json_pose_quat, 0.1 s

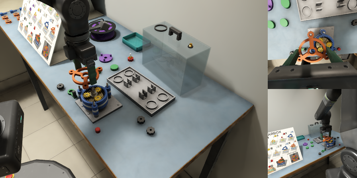R 423 45 117, 0 -1 -100, 36 -93 1, 87. Base. Camera 407 -542 567, 22 70 -68, 95 -31 -1
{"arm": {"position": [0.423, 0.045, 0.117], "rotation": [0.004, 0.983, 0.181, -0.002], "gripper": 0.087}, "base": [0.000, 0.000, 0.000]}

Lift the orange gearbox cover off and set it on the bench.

{"arm": {"position": [0.406, 0.105, 0.116], "rotation": [0.001, 0.983, 0.182, -0.002], "gripper": 0.077}}
